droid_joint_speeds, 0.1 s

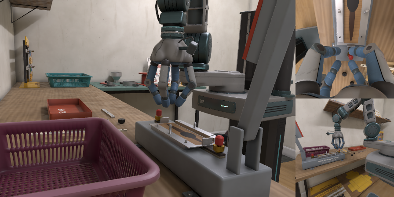R joints 8 -43 3 126 0 51 89, 465 146 130, 0 -1 -100, 59 -81 0, 34, tips 0 -27 157, 27 0 157, 0 26 158, -26 0 158. Torso joints 532. Camera 871 664 230, -54 -83 -15, -84 54 3

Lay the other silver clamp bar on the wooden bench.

[-0.44, 0.08, 0.35, -0.40, 0.00, 0.05, 0.36, 0.79, 0.000, 0.000, 0.000, 0.000, 0.000, 0.000, 0.000, 0.000, 0.000, 0.000, 0.000, 0.000, 0.000]
